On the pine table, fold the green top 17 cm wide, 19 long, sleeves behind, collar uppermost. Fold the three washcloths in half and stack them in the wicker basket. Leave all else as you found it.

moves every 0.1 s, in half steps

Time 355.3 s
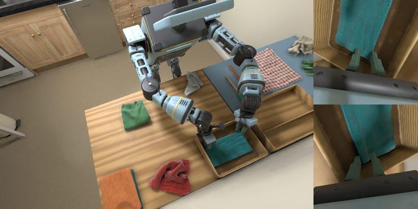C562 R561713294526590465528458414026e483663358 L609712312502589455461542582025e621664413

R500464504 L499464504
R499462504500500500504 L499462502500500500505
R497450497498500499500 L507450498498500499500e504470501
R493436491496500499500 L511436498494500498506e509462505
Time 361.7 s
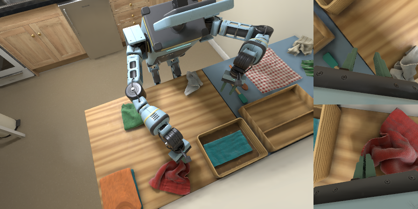C562 R528712274534587466430500429003e463667354 L593691368490597477411502546041e646651439

R478430517502490501500e463464496
R475424520502488501500e460460499
R474424522501488503500
R476426523503488503500
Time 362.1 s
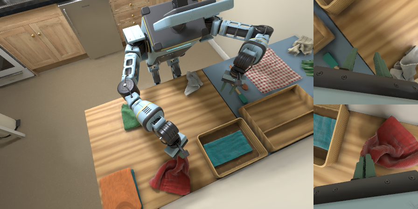C562 R523695278536588470436499423003e455659354 L593691368490597477411502546041e646651439

R474426522504488501500
R475426520502488501500
R475424520501488503500
R475420520501488503500
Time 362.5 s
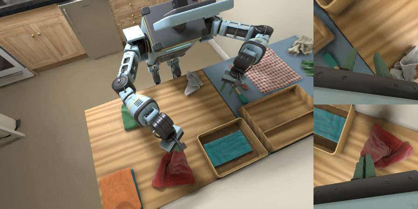C562 R517679283537589474443500418003e450652355 L593691368490597477411502546041e646651439

R475418520502490501500e486456508 Le500498500
R475416520502490501500
R475416520501490503500
R475418520501490503500
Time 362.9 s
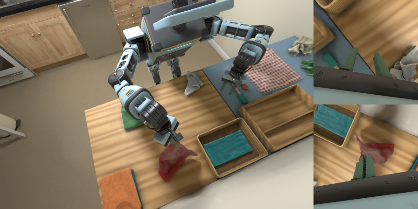C562 R512661287538590477450500414003e448643356 L593691368490597477411502546041e646651439

R475416520502490501500
R475416520502488501500
R477416521501488503500
R477416521501490503500
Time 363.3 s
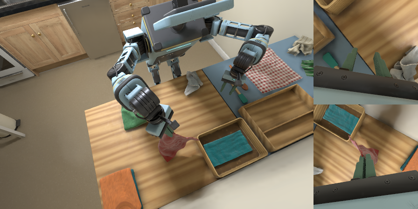C562 R506643292539590482457500410003e450634358 L593691368490597477411502546041e646651439

R478424519501492503500
R485452511500494500500
hold
hold
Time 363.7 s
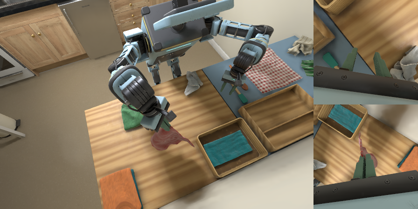C562 R504635294539590483460500408003e453628360 L593691368490597477411502546041e646651439

hold
R500500500
hold
hold
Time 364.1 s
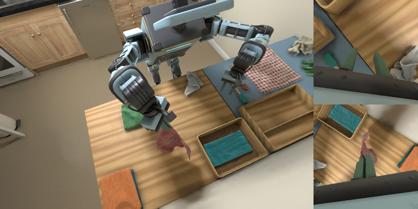C562 R504635294539590483460500408003e453628360 L593691368490597477411502546041e646651439

hold
hold
hold
hold
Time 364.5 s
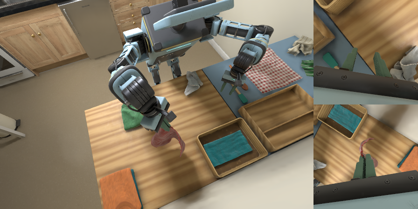C562 R504635294539590483460500408003e453628360 L593691368490597477411502546041e646651439

hold
hold
hold
hold
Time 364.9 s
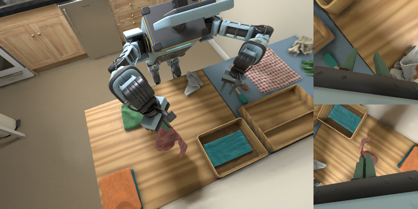C562 R504635294539590483460500408003e453628360 L593691368490597477411502546041e646651439

hold
hold
hold
hold
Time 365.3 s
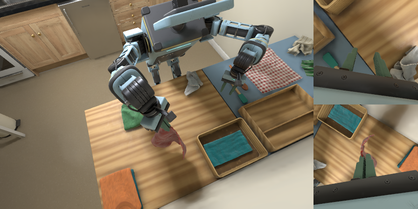C562 R504635294539590483460500408003e453628360 L593691368490597477411502546041e646651439

hold
hold
hold
hold
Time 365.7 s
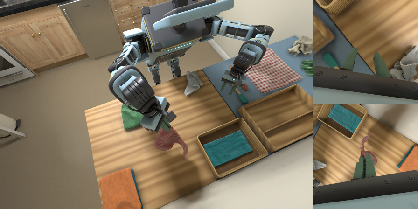C562 R504635294539590483460500408003e453628360 L593691368490597477411502546041e646651439

hold
hold
hold
hold
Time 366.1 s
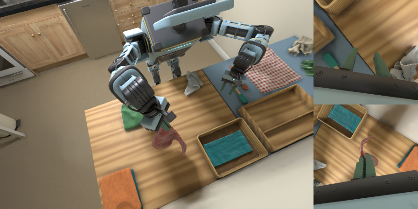C562 R504635294539590483460500408003e453628360 L593691368490597477411502546041e646651439

hold
hold
hold
hold
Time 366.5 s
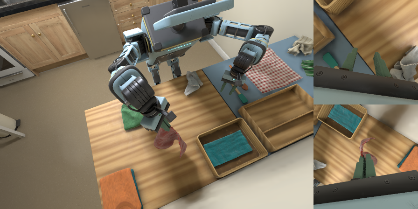C562 R504635294539590483460500408003e453628360 L593691368490597477411502546041e646651439

hold
hold
hold
hold
